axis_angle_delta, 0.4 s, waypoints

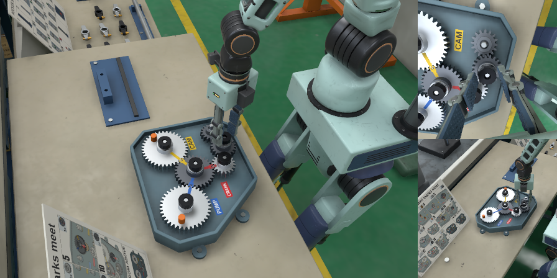R 299 -32 101, 0 0 -100, -91 -41 1, 40. Base. Camera 605 551 828, -27 -60 -75, -94 34 7

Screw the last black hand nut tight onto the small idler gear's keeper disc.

position: 0.0 0.0 0.0; gripper: 1.8
